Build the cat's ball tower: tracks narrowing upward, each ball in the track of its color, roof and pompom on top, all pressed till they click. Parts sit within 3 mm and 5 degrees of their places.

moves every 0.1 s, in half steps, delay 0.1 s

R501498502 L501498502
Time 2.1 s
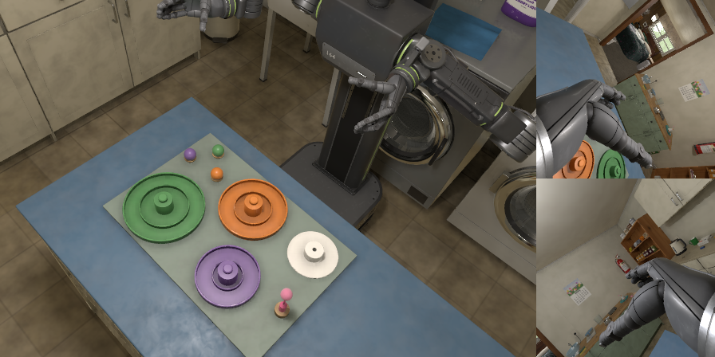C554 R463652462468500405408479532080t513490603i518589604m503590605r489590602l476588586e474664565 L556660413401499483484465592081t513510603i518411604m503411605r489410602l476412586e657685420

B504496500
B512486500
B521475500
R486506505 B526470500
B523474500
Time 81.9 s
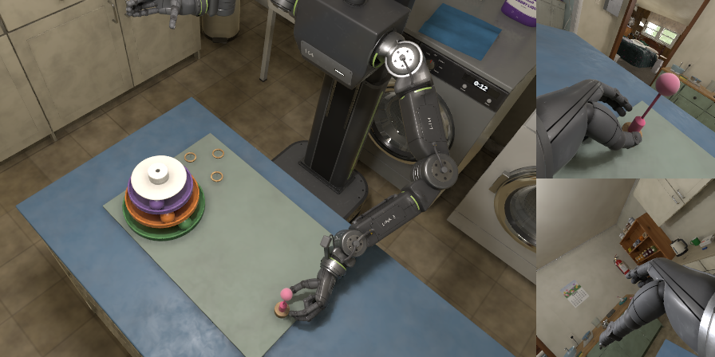C554 R446652462468500405408479532080t513490603i518589604m503590605r489590602l476588586e457664566 L532757342412541478476500597032t512483605i520438605m505438605r492466555l482467550e622726421

L487504499t500495500i500506500m500505500
Lt500496500i500506500m500505500
L498498501t500496500i500506500m500505500
Lt500496500i500506500m500505500
Lt500501500m500505500
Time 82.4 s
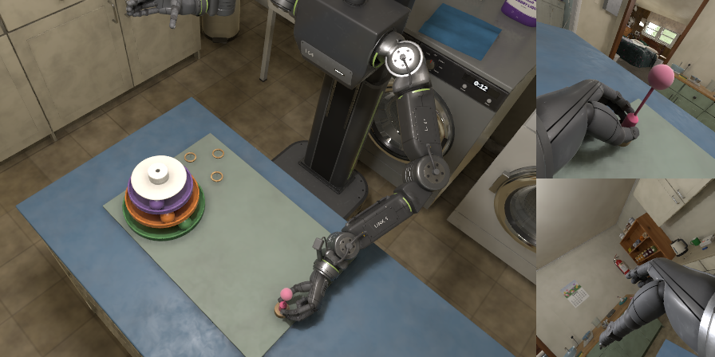C554 R446652462468500405408479532080t513490603i518589604m503590605r489590602l476588586e457664566 L528758342412541478476500597016t513475605i520447606m505446605r492466555l482467550e618727421

Lt500496499i500503499m500501499
Lt501490497i499504498m500503498r500500499l500500499
Lt502483495i499506497m500505497r500500497l501500498
Li499507497m500506497
Lm499507497l501500498
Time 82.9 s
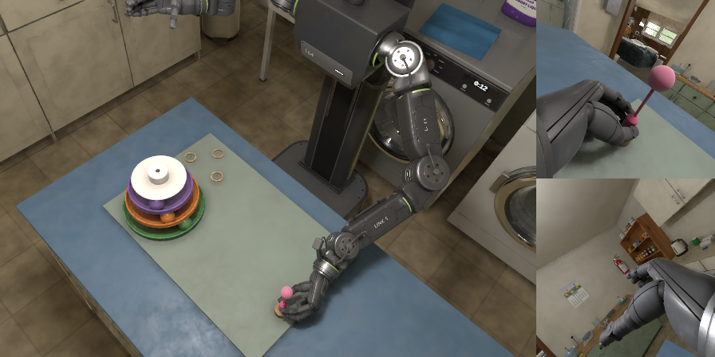C554 R446652462468500405408479532080t513490603i518589604m503590605r489590602l476588586e457664566 L528758342412541478476500597013t512474604i520450605m505448605r492466554l482467549e618727421

L501486502t502485495r500500498l500500498
L501474502r500500498l500500498
L501458502r500500498l500500498
L499444506500504500500
L488424514500508500500r500500498l500500498e514450482
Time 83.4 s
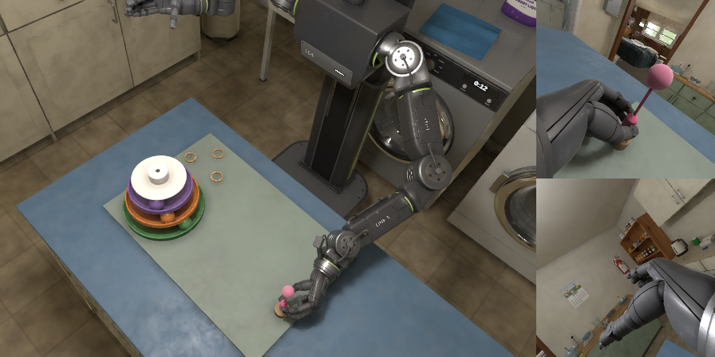C554 R446652462468500405408479532080t513490603i518589604m503590605r489590602l476588586e457664566 L528755342412541478476500597012t513474604i520450605m505448605r492466551l482467546e619725420

L473406527500514500500e509440479
L459396539500518500500e505438479
L449394546500520500500i498508498r500499498l500499499e496442481
L442398553500520500500e487446482
L437400557500520500500
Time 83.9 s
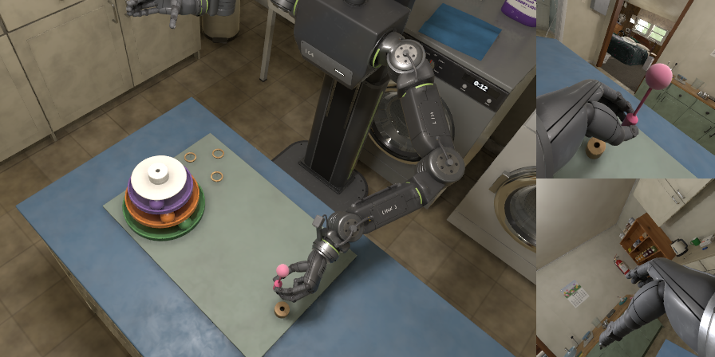C554 R446652462468500405408479532080t513490603i518589604m503590605r489590602l476588586e457664566 L522736347410541486485500599012t513474604i520450605m505448605r492466549l482467544e621714416

L430410564499520498500
L424420569499520498500
L417438576499522498500r499499499l500499499
L410452581502522499500
L407468583502522499500e437490494
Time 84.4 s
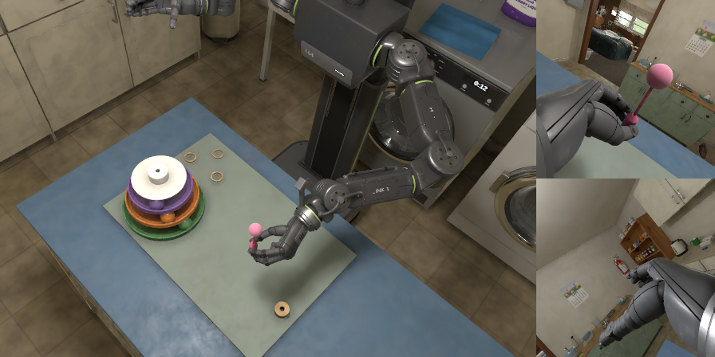C554 R446652462468500405408479532080t513490603i518589604m503590605r489590602l476588586e457664566 L506717361409542499500501600012t513474604i520450606m505448605r492465547l482466543e615706413

L406480585500520500500e432496497
L405490587500520500500e428496499
L403496589500520500500
L403498589500520500500
L404498586500520500500
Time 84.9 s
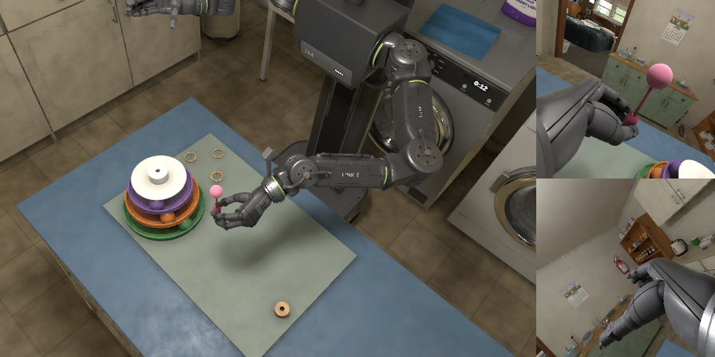C554 R446652462467500405408479532080t513490603i518589604m503590605r489590602l476588586e457664566 L485713380411543514515500599012t513474604i520450606m505448605r491465547l481465543e601705413

L404498586499518498500e416498516
L405498587499518498500e413494520
L405498587500516500500t500486495m500506498r500499500e413494526
L408498585500516500500
L419502575500514500500
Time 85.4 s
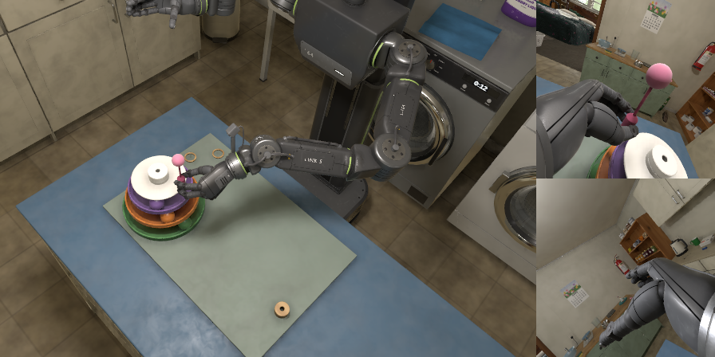C554 R446652463467500405408479532080t513490603i518589604m503590605r489590602l476588586e457664566 L464713398414544526529500596012t513474604i520450606m505448605r491464547l481465543e583705416

L432508563500512500500
L452514546
L470516531
L487510516
hold
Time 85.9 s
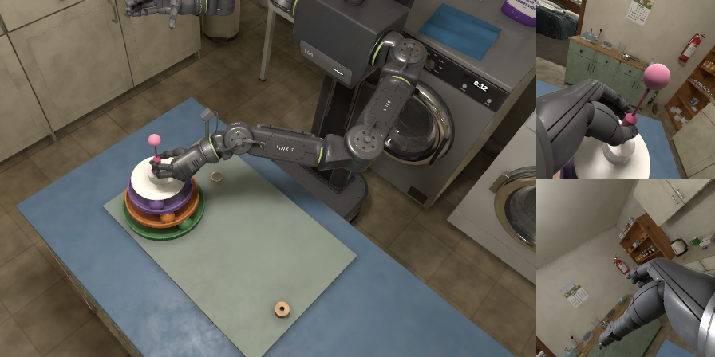C554 R446652463468500405408479532080t513490603i518589604m503590605r489590602l476588586e457664566 L449715412416544533537499593012t512473604i520450606m505448605r491464547l481465543e569706422

hold
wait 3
L504500499t502486496i499508497m500507497
L506500498
hold
hold
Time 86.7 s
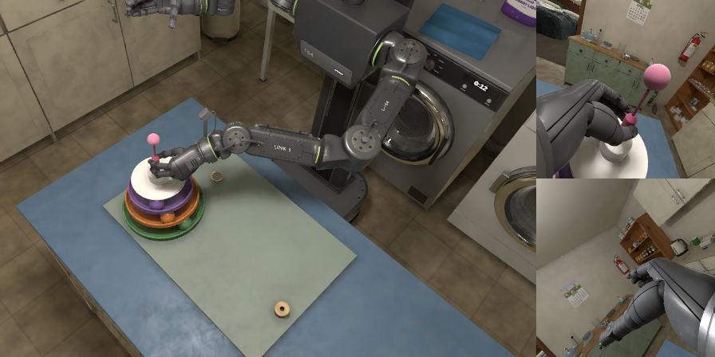C554 R446652463468500405407479532080t513490603i518589604m503590605r489590602l476588586e457664566 L448716412416544533536500593012t512474604i520450605m505448605r491464547l481465543e569706423

hold
L504500502499500496500
L502504503501500492500
L502504503502500489500
L502504503500500490500e491480501
hold
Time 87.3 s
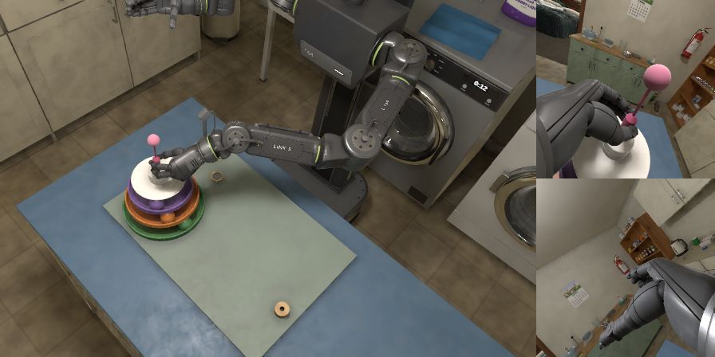C554 R446652463468500405408479532080t513490603i518589604m503590605r489590602l476588586e457664566 L449717412418547533536498593012t512474604i520451605m505448605r491464547l481465543e568705423

L503500500500500497500
L503498500
Lt503485495
hold
hold
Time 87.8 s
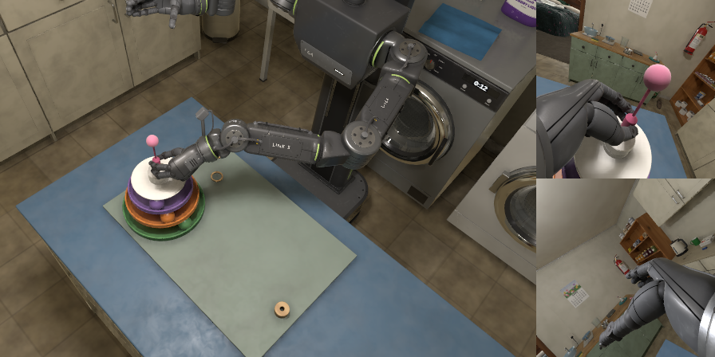C554 R446652463468500405407479532080t513490603i518589604m503590605r489590602l476588586e457664566 L449717412419549533536496593012t512474604i520450605m505448605r491464547l481465543e568703422

L504502502502500499500
L504506502
L503512500
L501514502
hold
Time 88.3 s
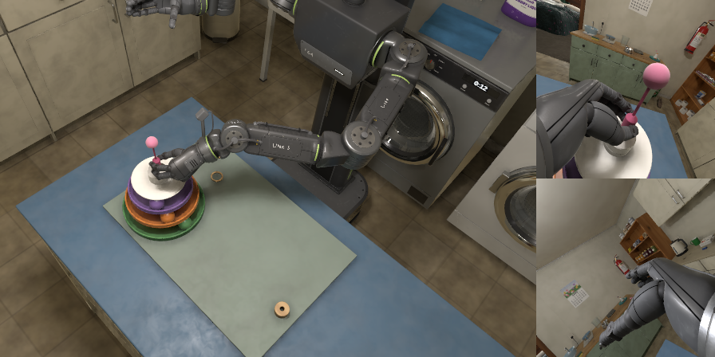C554 R446652463468500405407479532080t513490603i518589604m503590605r489590602l476588586e457664566 L449718412420549534536495593012t513474604i520450605m505448605r491464547l481465543e568704423

hold
Lt500487496i498509497
L503506500
hold
hold
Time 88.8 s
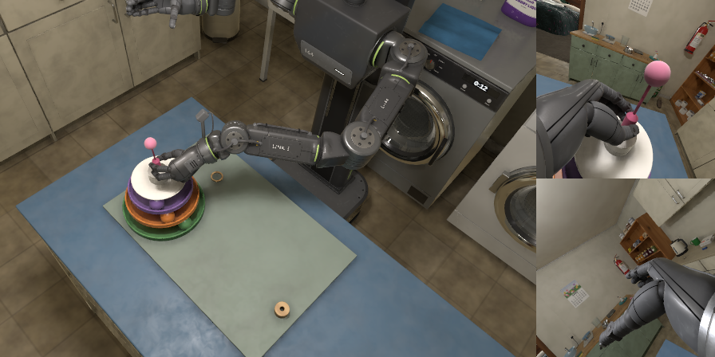C554 R446652463468500405408479532080t513490603i518589604m503590605r489590602l476588586e457664566 L449719412419549534536496593012t514473604i520450606m505448605r491464547l481465543e568704423

L501500502
L501494502
L501488502
L504486502
L504488502
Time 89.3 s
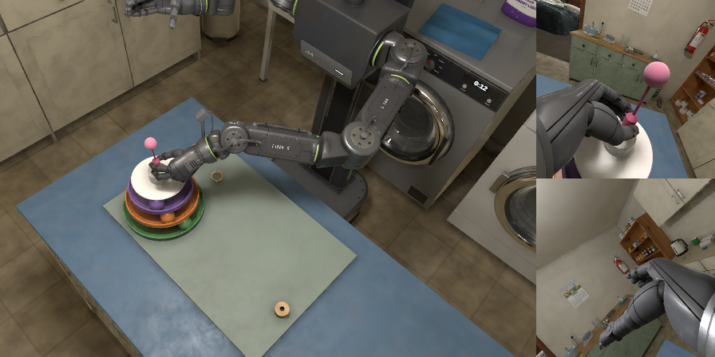C554 R446652463468500405407479532080t513490603i518589604m503590605r489590602l476588586e457664566 L448719412420549534536495593012t513474604i520450605m505448605r491464547l481465543e568704423

hold
hold
hold
L503498500496500501500
L504500502492500503500
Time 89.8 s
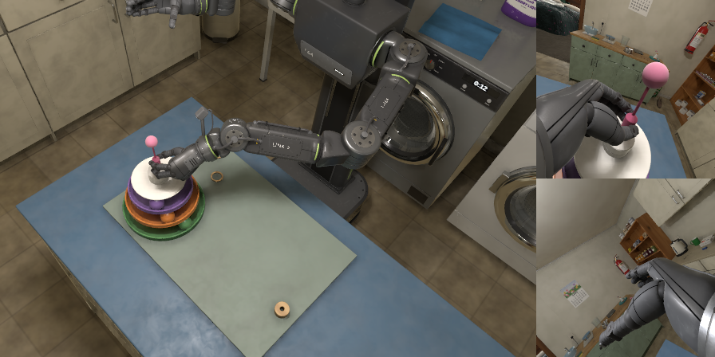C554 R446652463468500405407479532080t513490603i518589604m503590605r489590602l476588586e457664566 L449717412420549534536496593012t513474604i520450605m505448605r491464547l481465543e568703423

L504504502492500503500t500486496m500506498
L503508500
L503512500
L503514500
L503510500
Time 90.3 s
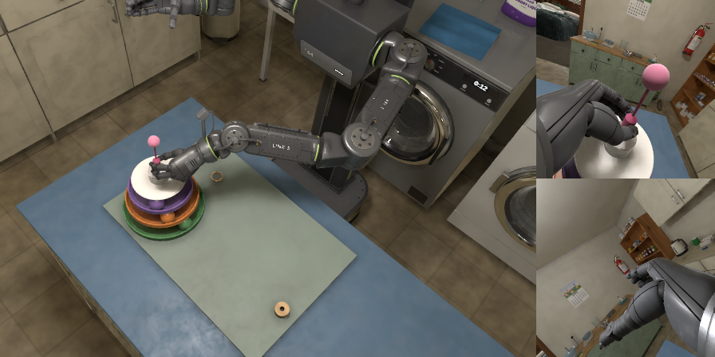C554 R446652463468500405407479532080t513490603i518589604m503590605r489590602l476588586e457664566 L449719412419549532536500593012t512474604i520450605m505448605r491464547l481465543e568705423

L503506500
hold
hold
hold
Lt502477491i498512495m499511495r500500501l500500501
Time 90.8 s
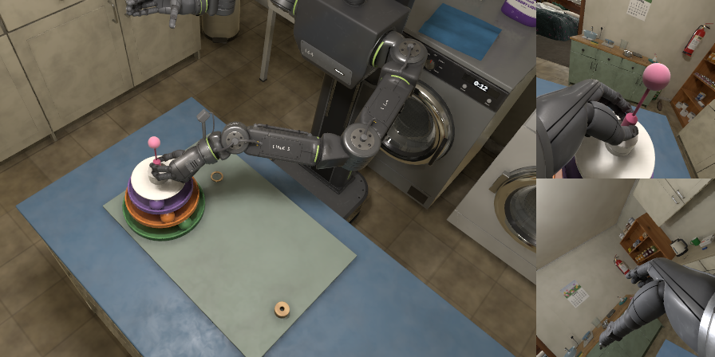C554 R446652463468500405408479532080t513490603i518589604m503590605r489590602l476588586e457664566 L449720412419549532536500593012t512474604i520450605m505448605r491464547l481465543e568705423

Lt504468484i497517492m499515492
L503504500t504468484m499516492
L501508502t504468484i497518492m499516492r500500499l501500500
L501512502
L501516502
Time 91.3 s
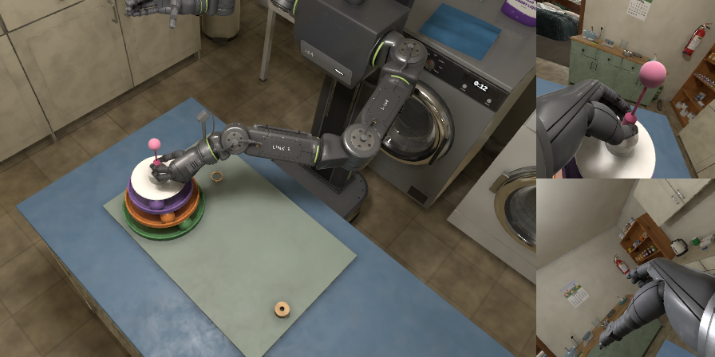C554 R446652463468500405408479532080t513490603i518589604m503590605r489590602l476588586e457664566 L449720412419549532536500593010t513472604i519450605m505448605r491464547l482465543e568706423

L501516502
L502520503
L501522504
L500522503
L500520503t501469484
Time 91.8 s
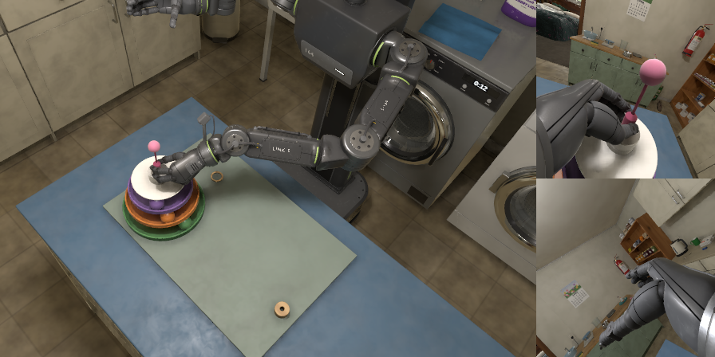C554 R446652463468499405408479532080t513490603i518589604m503590605r489590602l476588586e457664566 L449722412419549532536500593010t514472604i519450606m505448605r491464547l482465543e568707423

hold
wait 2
L501508502500500497500
L503504500t500469485
L503500500
L504498502
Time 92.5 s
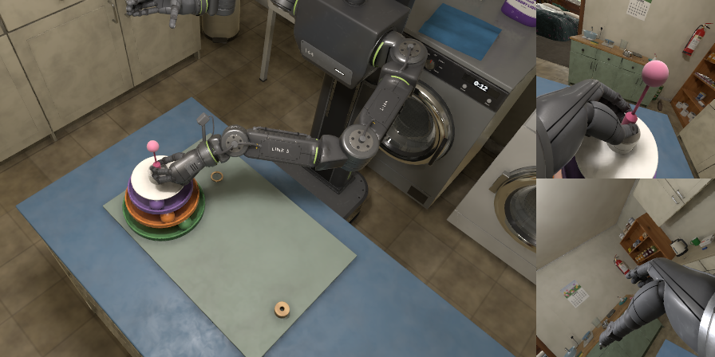C554 R446652463468500405408479532080t513490603i518589604m503590605r489590602l476588586e457664566 L448722412419549531536500593010t513472604i519450605m504448604r491464547l482465543e568707423

L504498502
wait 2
Lt500483494i499510496m500508497
Lt501500500i501500500m500501500
Lt500501500i500499500m500499500
Lt500501500i499499500m500499500
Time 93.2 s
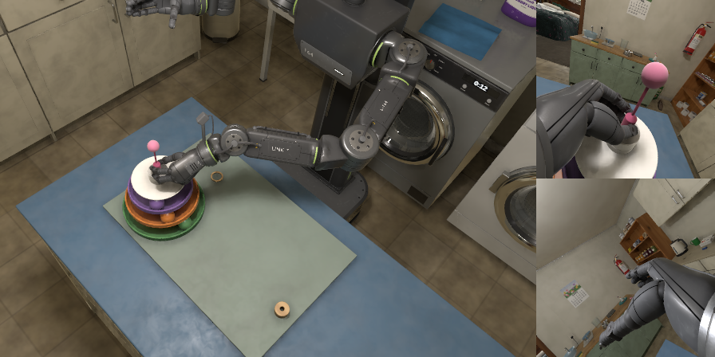C554 R446652463468500405407479532080t513490603i518589604m503590605r489590602l476588586e457664566 L449722412419550531536500593012t512473604i519449606m504448605r491464547l482465543e568707423

Lt500501500i499498500m500498500
Lt500502500i499498500m500498500
Lt500506500i500493500m500493500r500501503l500501502
Li501494500
Li501496499m501497500r500502504l500502505
Lt500501500m501501500r500501504
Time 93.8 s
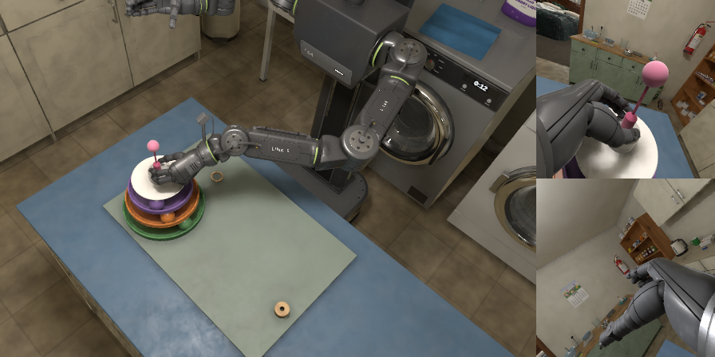C554 R446652463468500405407479532080t513490603i518589604m503590605r489590602l476588586e457664566 L449722412419550532536500593026t513479605i519442606m504440605r491465549l482466545e568707423

L510496497t500504500i501496500m501497500r500500503l500500502
L524492493t500506500i501494500m500495500r500499503l501500501e518490487
L547484484r500500502l501500501
L573476472t500508500i500492500m500492500
L593466465t500512500i500488500m500488500l500500501
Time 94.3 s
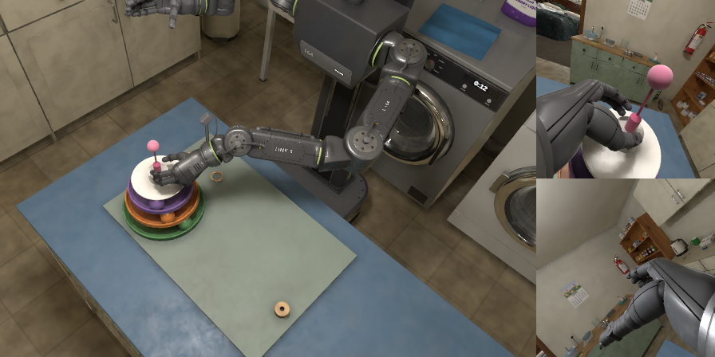C554 R446652463468500405407479532080t513490603i518589604m503590605r489590602l476588586e457664566 L452721411419550531536500593037t513485604i520436605m505436605r492465554l482467549e571706421

L604458460t500513500i500488500m500487500r500500501
L601454462i500492500m500492500e593472468
L592456464e586470476
L573464472500502500500e567476484
L553474482e545482490
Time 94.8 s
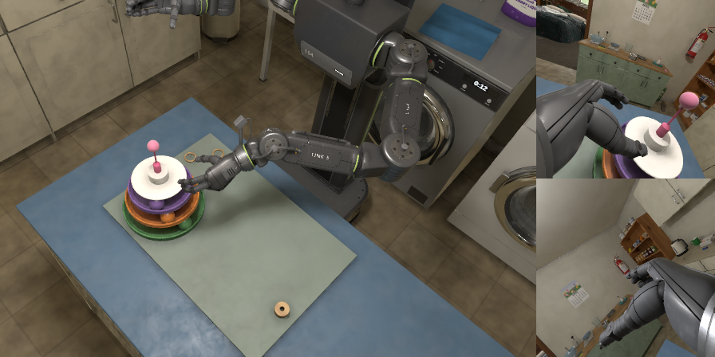C554 R446652463468500405407479532080t513490603i518589604m503590605r489590602l476588586e457664566 L472713403419549531536500593065t512499605i520422605m505422605r492466555l482467550e591702414

L532484490
hold
hold
hold
hold
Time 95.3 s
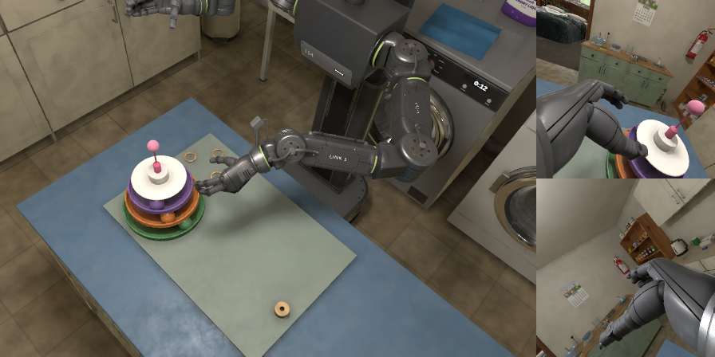C554 R446652463468500405408479532080t513490603i518589604m503590605r489590602l476588586e457664566 L479710400419549532536500593066t512500604i520422605m505422605r492466555l482467550e598700412

hold
hold
hold
hold
hold
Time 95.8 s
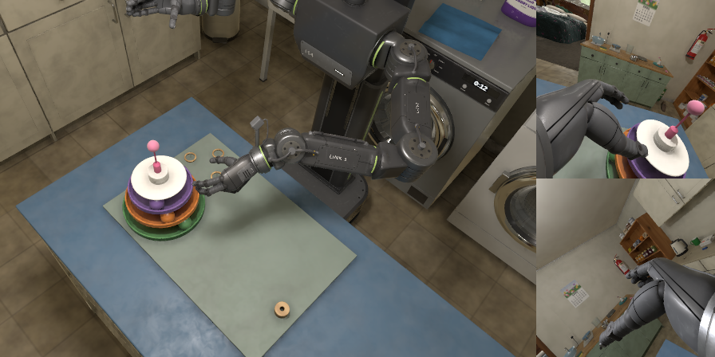C554 R446652463468500405408479532080t513490603i518589604m503590605r489590602l476588586e457664566 L479710400419549532537500593066t512500604i520422605m505422605r492466555l482467550e598700412

hold
hold
hold
hold
hold
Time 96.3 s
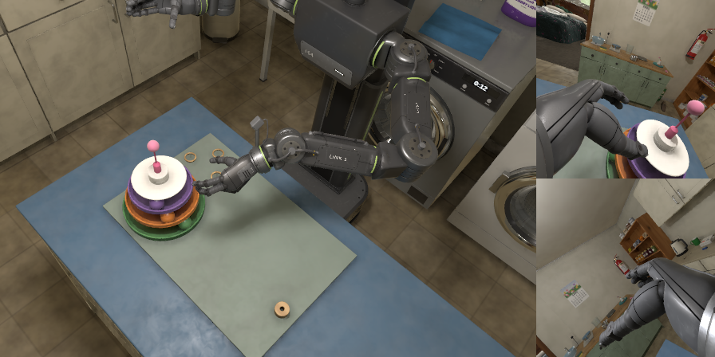C554 R446652463468500405408479532080t513490603i518589604m503590605r489590602l476588586e457664566 L479710400419550532537500593066t512500604i520422605m505422605r492466555l482467550e598700412

done
